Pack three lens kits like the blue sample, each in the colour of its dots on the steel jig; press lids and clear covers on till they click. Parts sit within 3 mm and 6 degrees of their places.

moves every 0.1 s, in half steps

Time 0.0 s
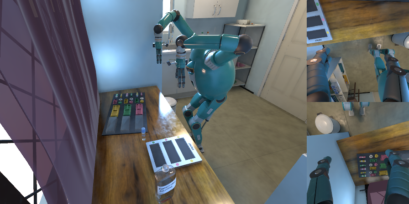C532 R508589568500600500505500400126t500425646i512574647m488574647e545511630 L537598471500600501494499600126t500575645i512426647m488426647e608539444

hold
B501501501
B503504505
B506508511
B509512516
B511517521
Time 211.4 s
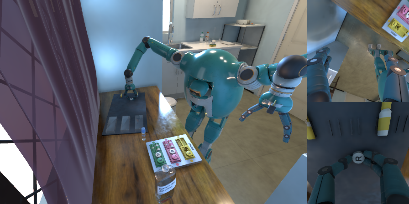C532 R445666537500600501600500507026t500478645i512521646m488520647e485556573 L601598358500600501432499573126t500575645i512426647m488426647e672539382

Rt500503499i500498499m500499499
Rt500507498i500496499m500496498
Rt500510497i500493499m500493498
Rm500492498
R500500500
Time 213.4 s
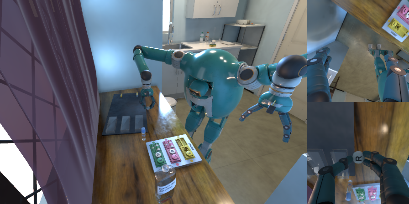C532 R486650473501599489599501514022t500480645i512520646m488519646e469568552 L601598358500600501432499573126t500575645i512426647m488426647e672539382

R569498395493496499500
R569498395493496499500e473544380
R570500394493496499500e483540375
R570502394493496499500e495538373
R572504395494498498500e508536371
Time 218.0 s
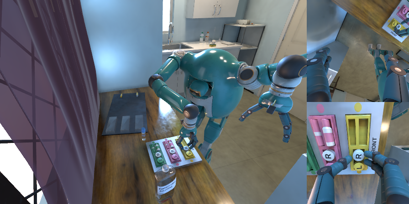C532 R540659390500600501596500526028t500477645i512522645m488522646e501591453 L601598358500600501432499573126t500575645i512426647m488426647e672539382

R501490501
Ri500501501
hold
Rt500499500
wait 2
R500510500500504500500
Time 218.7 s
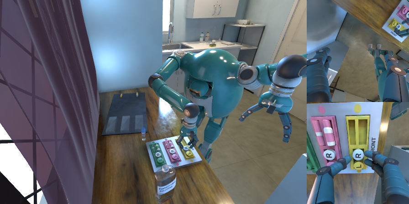C532 R540658390500600501597500526031t500475645i512523646m488523646e501590453 L601598358500600501432499573126t500575645i512426647m488426647e672539382

R499518501500506500500
R499518501500504500500
R500512500
hold
hold
Rt500503500i500496500m500497500
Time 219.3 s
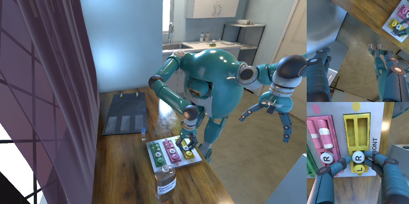C532 R540661391500600501597500523030t500475645i512523646m488523646e501592453 L601598358500600501432499573126t500575645i512426647m488426647e672539382

Rt500504500m500496500
Rt500504500i500495500
Rt500504500i500495500m500496500
Rt500499500i500501500m500496500
Rt500501500i500499500m500499500
R500502500t500505499i500497499m500498499
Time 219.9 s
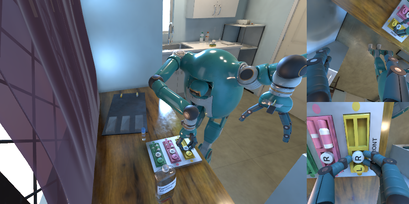C532 R540661391500600501597500524025t500478646i512520647m488519647e501592453 L601598358500600501432499573126t500575645i512426647m488426647e672539382

Rt500509497i500493498m500496498
Rm500495498
R500502500500494500500t500508497i500493498m500494498
R500500500500486500500t500506499i500494499m500496499
Rt500502500i500498500m500499500
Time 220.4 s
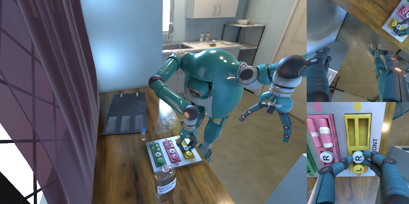C532 R540661391500600501596500528022t500480645i512519646m488519646e501592453 L601598358500600501432499573126t500575645i512426647m488426647e672539382

Rt500499500i500501500m500501500
R500502500t500498500i500503500m500502500
Rt500497500i500503500m500503500
hold
hold
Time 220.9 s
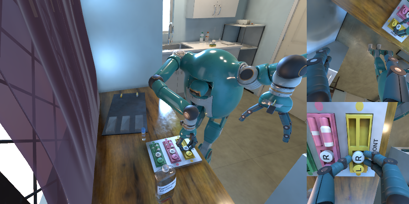C532 R540661391500600501596500529028t500476646i512521646m488522646e501592453 L601598358500600501432499573126t500575645i512426647m488426647e672539382

Ri500503500
R500500500m500501500
R500490500
R500482500
R500482500m500501500
R500488500
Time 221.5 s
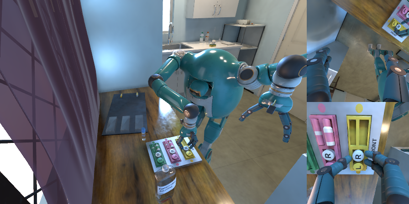C532 R540659391500600501596500529030t500476646i512524646m488523646e500591453 L601598358500600501432499573126t500575645i512426647m488426647e672539382

hold
hold
hold
R481500494
R465500488
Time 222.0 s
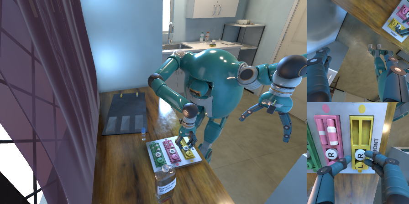C532 R539658390500600501596500530030t500476646i512524646m488523646e500590453 L601598358500600501432499573126t500575645i512426647m488426647e672539382

R471502490
R490508496
R499516499
R500520500
R500522500m500501501
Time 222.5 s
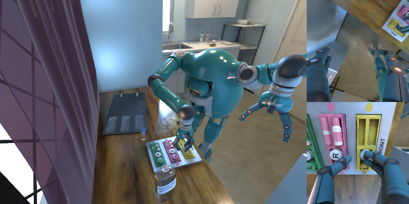C532 R535660389500600501596499530029t500476646i512523646m488522646e500591454 L601598358500600500432499573126t500575645i512426647m488426647e672538382

R500520500i500501501
R497506500i500502502m500503502
R500490500
R516488506i500502502m500504502
R532492509m500501501
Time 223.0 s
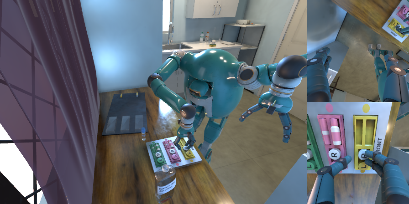C532 R537658390500600501596499529031t500476646i512524647m488525647e499590454 L601598357500600501432499573126t500575645i512426647m488426647e672539382

R527496508i500499500
R513498503m500499499
hold
hold
hold
R492486512
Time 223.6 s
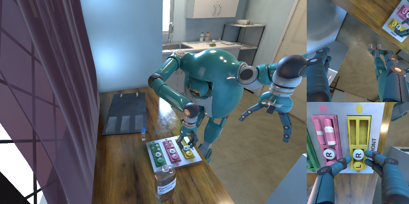C532 R540658391500600501596500529031t500476646i512524647m488524646e500590453 L601598358500600501432499573126t500575645i512426647m488426647e672538382

R480470528t500504500i500495499m500496500
R458466556500502500500
R438474582500504500500i500496500m500496500
R429480595500504500500t500503499i500497500
R428484599501504499500t500501500i500499500m500498500
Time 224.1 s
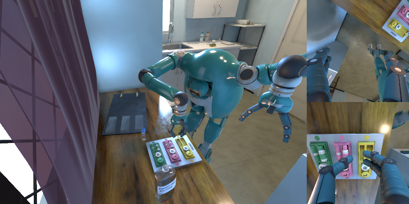C532 R527650407499600500596501527022t500480645i512519647m488520646e483586467 L601598358500600501432499573126t500575645i512426647m488426647e672538382

R427488601503504500500
R427488601503504500500
R427490601503504500500
R425494602501504499500
R427494601500504500500
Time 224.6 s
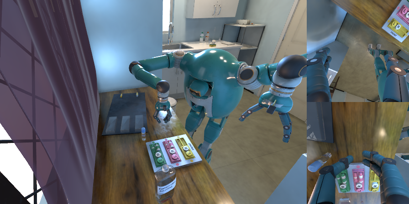C532 R507647435499600500597501524021t500480646i512518646m488518646e466583497 L601598358499600501432499573126t500575645i512426647m488426647e672538382

R427494601501504501500e473470623
R427496601503504500500e486466624
R427498601503504500500e496468628
R428498599500504500500e509466628
R428498599500504500500e521462621
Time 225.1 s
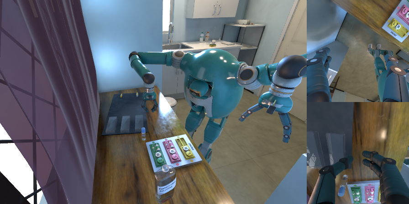C532 R487646463499600500598501520021t500480646i512518646m488518646e463574533 L601598358500600501432499573126t500575645i512426647m488426647e672539382

R425496599501504501500
R427498601503504500500
R427498601500504500500
R427500601500504500500
R427502601500504500500
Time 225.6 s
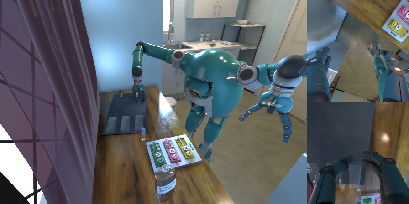C532 R466646491499600501599501516021t500480646i512518646m488518646e475562561 L601598358499600501432499573126t500575645i512426647m488426647e672538382

R427502601500504500500
R427502601501504501500
R425502599501504501500
R427504598500504500500
R427506601500504500500
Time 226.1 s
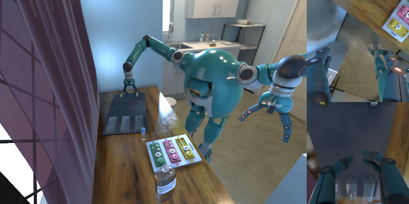C532 R447646519500600500599500513021t500480646i512518646m488518646e486553573 L601598358500600501432499573126t500575645i512426647m488426647e672538382

R427508601500504500500
R427508601501504501500
R428510599501504501500
R431514596500504500500
R439520584500504500500
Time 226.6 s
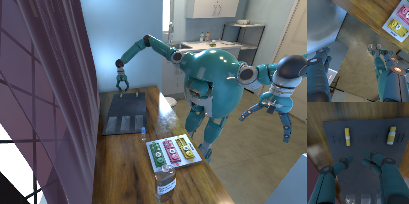C532 R429648544501600500600499509021t500480646i512518646m488518646e487553573 L601598358500600501432499573126t500575645i512426647m488426647e672538382

R450524568
R471526539
R490524515
R499516501
R500508500501502501500
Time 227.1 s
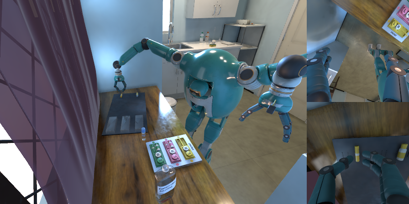C532 R420655556501600500600499508021t500480646i512518646m488518646e483558571 L601598358500600501432499573126t500575645i512426647m488426647e672538382

hold
hold
hold
R500510500
R500522500
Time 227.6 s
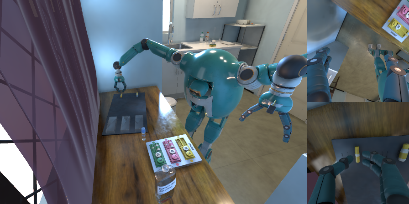C532 R420657556501600500600499507021t500480646i512518646m488518646e483559571 L601598358500600501432499573126t500575645i512426647m488426647e672538382

R500530500
R500532500
R500534500
R499532499
R500522500
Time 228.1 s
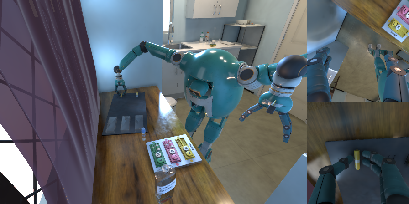C532 R420666556501600500600499507021t500480646i512518646m488518646e480564569 L601598358500600501432499573126t500575645i512426647m488426647e672538382

R500512500t500504500i500496500m500496500
Rt500505500i500495500
Rt500505500m500496500
Rt500506500i500495500m500495500
Rt500506499i500495500
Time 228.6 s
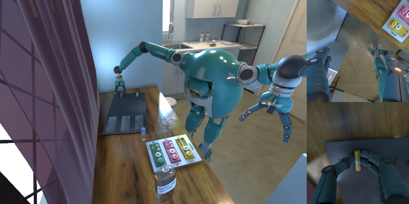C532 R420666556500600500600500507011t500484646i512513647m488513647e480564569 L601598358500600501432499573126t500575645i512426647m488426647e672538382

R503504500t500506499i500495500m500495500
Rt500503499i500499500m500499500
Rt500506497i500497498m500497498
Rt500510496i500495497m500495497
Ri500493497m500494497
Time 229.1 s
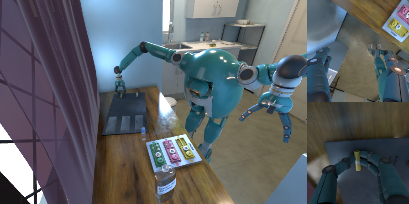C532 R420666556500600500600500507009t500486646i512512646m488512646e480564569 L601598358500600501432499573126t500575645i512426647m488426647e672539382

R503498500
R503478500i500494498
R503456497
R514450481
R530458460499498499500
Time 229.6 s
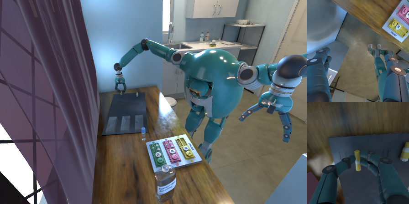C532 R422658553500600500600500507008t500486646i512512646m488512646e482560571 L601598358500600501432499573126t500575645i512426647m488426647e672538382

R551468433499496499500
R568476411
R575482401497498500500
R577486398497496500500
R577488398497496497500
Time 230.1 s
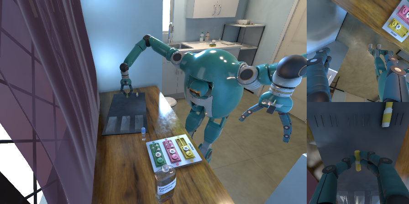C532 R441652528499600499599501511008t500486646i512512646m488512646e487553573 L601598358500600501432499573126t500575645i512426647m488426647e672539382

R577492398497496497500
R577494398
R579494396499498499500
R577496398496496499500
R577498398
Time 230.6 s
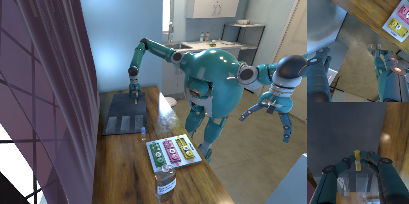C532 R462650500499600497599501514008t500486646i512512646m488512646e481559568 L601598358500600501432499573126t500575645i512426647m488426647e672539382

R576498396499498499500e451548443
R576498396499496499500e449548431
R579498396496496499500
R580500397
R577500398499498499500
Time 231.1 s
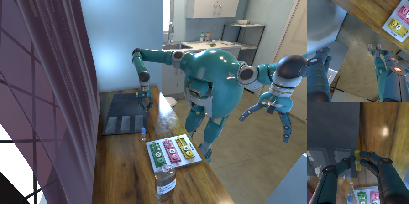C532 R483650471500600495599501516008t500486646i512512646m488512646e467574548 L601598358500600501432499573126t500575645i512426647m488426647e672538382

R577502398499496499500e470554377
R577504398497496500500e481546371
R577504398496496499500e495542370
R577504398
R577504398497496500500
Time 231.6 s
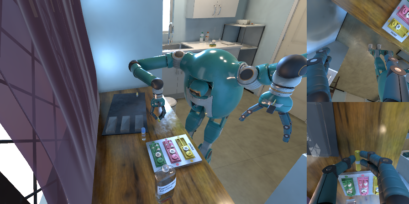C532 R505651442501600493598501519008t500486646i512512646m488512646e463587513 L601598358500600500432500573126t500575645i512426647m488426647e672538382

R577508398497496500500
R579508396497496497500
R577510398i500493497e551516382
R575514401497496500500
R568520411
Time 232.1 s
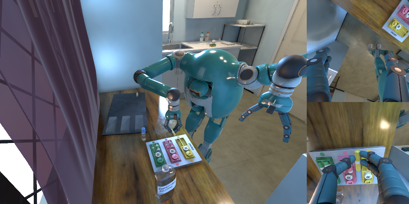C532 R526654414502600492597500523008t500486646i512512646m488512646e476593479 L601598358500600501432499573126t500575645i512426647m488426647e672539382

R558524426496498499500
R535524454
R513522482
R501516496
R501508499
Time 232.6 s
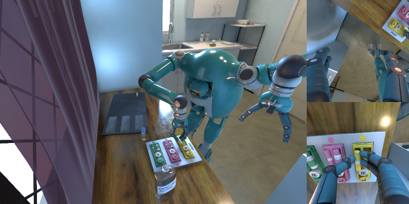C532 R532660405502600490597500523008t500486646i512512646m488512646e484597469 L601598358500600501432499573126t500575645i512426647m488426647e672538382

hold
hold
hold
R499508501
R499514501501502501500
R499510504
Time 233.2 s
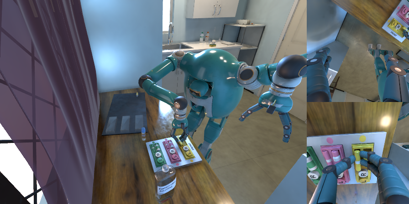C532 R533661405502600491597500522008t500486646i512511646m488512646e484598469 L601598358500600501432499573126t500575645i512426647m488426647e672538382

R498504506503502500500
R499504501510500501500
R500504497517500505500
R503504497514500505500
R501502499
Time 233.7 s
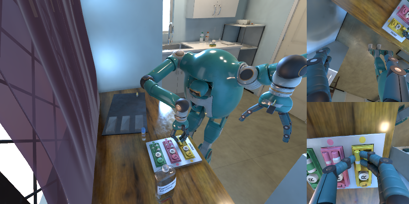C532 R533662406500600500598500522008t500486646i512511646m488512646e488597465 L601598358500600501432499573126t500575645i512426647m488426647e672538382

R500502500501500501500
R500502500501500501500
hold
hold
Rt500504498i500497499m500497499
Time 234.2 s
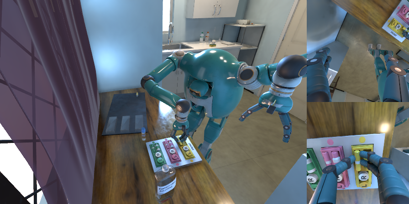C532 R533661406499600501598500522008t500486646i512511646m488512646e488597465 L601598358500600501432499573126t500575645i512426647m488426647e672538382

Rt500501500i500499500m500500501
Rt500499500i500502500m500502500
Rt500498500i500503500m500503500
Rt500498500i500503500m500503500
Rm500503500
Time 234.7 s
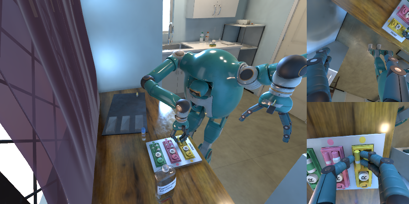C532 R533662406499600501598500522013t500483646i512513645m488513645e488597465 L601598358500600501432499573126t500575645i512426647m488426647e672538382

hold
Ri500503501m500503501
R499490501
R497472503i500503501m500503501
R485458516t500499499m500501500
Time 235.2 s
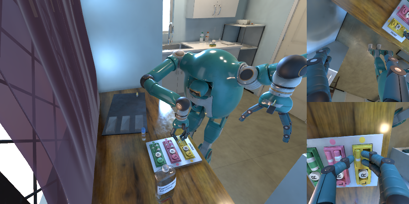C532 R532658406499600501598500522016t500483646i512516646m488516646e487596465 L601598358500600501432499573126t500575645i512426647m488426647e672538382

R463458542500502500500
R443466567500504500500t500495499i500506500m500505500
R430474585t500495500
R425478594501502499500
R424482598501504499500
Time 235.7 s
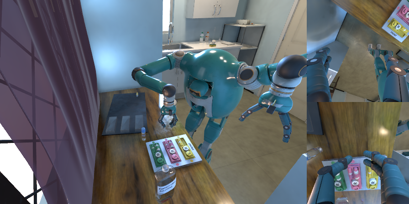C532 R515649427500600500598500520026t500478645i512521646m488521646e472591484 L601598358499600501432499573126t500575645i512426647m488426647e672538382

R425486599e452474615
R428490599501504501500e462470618
R430492601e472470622
R433492603501504499500
R434494605
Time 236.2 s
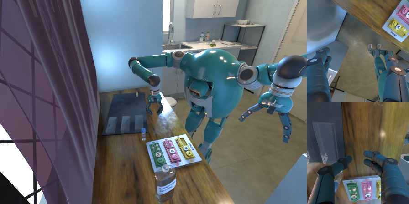C532 R495647456500600500599500516027t500478645i512522646m488521646e463583519 L601598358499600501432499573126t500575645i512426647m488426647e672538382

R437494607501502501500
R439496609501504501500
R441496608
R444498611501504499500
R447498611
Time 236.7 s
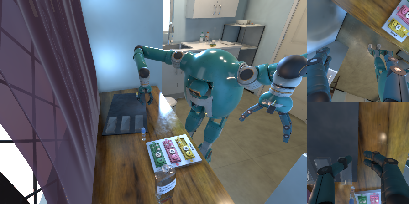C532 R479646486500600501599500513027t500478645i512522646m488521646e470569555 L601598358499600501432499573126t500575645i512426647m488426647e672538382

R450500614500504500500
R452502615
R455502615501502501500
R457502615501504501500
R460504617500504500500e569446537
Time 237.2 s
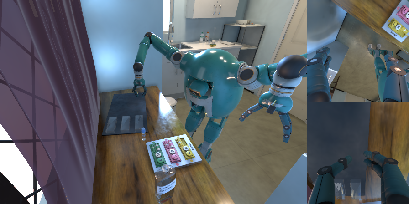C532 R467646519499600501599500511027t500478645i512522646m488521646e490548574 L601598358500600501432499573126t500575645i512426647m488426647e672538382

R462506618
R463510617500502500500
R466514620501504501500
R471518608
R477522589500502500500
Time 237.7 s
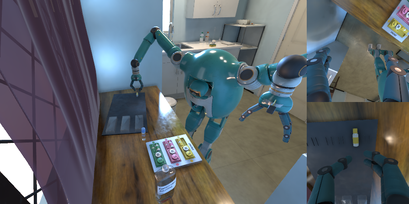C532 R458650550500600501600500508027t500478645i512522646m488521646e503539579 L601598358500600501432499573126t500575645i512426647m488426647e672538382

R484524560
R493524529
R498520509
R499512501
R500506500
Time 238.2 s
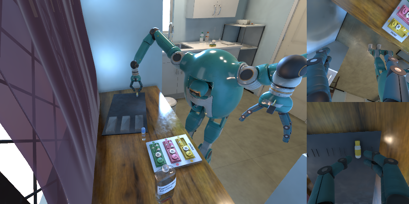C532 R456655556500600500600500508027t500478645i512522646m488521646e501541579 L601598358500600501432499573126t500575645i512426647m488426647e672538382

hold
hold
hold
R500510500
R500520500
R500528500
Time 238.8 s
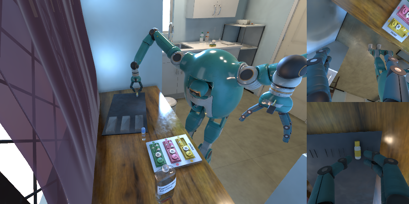C532 R457657556500600501600500508027t500478645i512522646m488521646e500542579 L601598358500600501432499573126t500575645i512426647m488426647e672538382

R500532500
R500534500
R501532499
R500522500
R500512500t500504500i500496500m500497500
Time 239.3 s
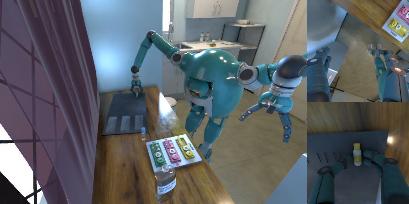C532 R457665556500600501600500508027t500478645i512522646m488521646e495546577 L601598358500600501432499573126t500575645i512426647m488426647e672538382

Rt500505500m500496500
Rt500505500i500496500m500496500
Rt500505500i500496500m500496500
Rt500505500i500496500m500496500
Rt500499500i500496500m500496500
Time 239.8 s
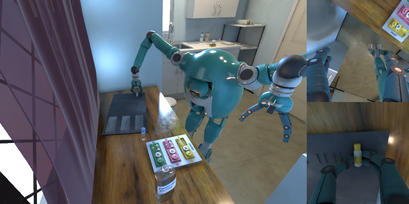C532 R456666556500600501600500508016t500483646i512517647m488517646e494546577 L601598358500600501432499573126t500575645i512426647m488426647e672538382

Rt500501499i500499500m500499500
Rt500506498i500497499m500498499
Rt500511496i500496498m500496498
Rt500511496i500494498m500494498
R500496500i500493497
